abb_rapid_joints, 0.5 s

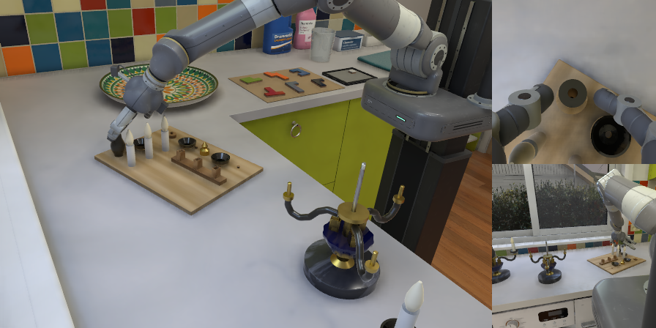R joints -9 57 -37 76 27 26 88, 839 -242 93, 47 -35 -81, -59 -81 0, 40, tips 0 -33 176, 30 125 157, 0 30 178, -30 125 157. Torso joints 835. Camera 1015 836 609, -40 -76 -50, -90 44 5
MoveAbsJ [-9.3,57.3,-37.3,76.0,26.7,26.5,87.8], vmax, fine, tool0;
g_MoveTo 39.6;
Set_thumb [0.0,-32.6,176.2];
Set_index [30.3,124.9,156.9];
Set_middle [0.0,30.3,178.1];
Set_ring [-30.3,124.8,156.9];
Set_torso [835.4];

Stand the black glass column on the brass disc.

MoveAbsJ [-8.9,57.8,-37.0,75.5,27.0,26.1,87.7], vmax, fine, tool0;
g_MoveTo 12.8;
Set_thumb [0.0,-16.2,173.3];
Set_index [30.3,121.9,159.9];
Set_middle [0.0,10.9,174.3];
Set_ring [-30.3,121.8,159.9];
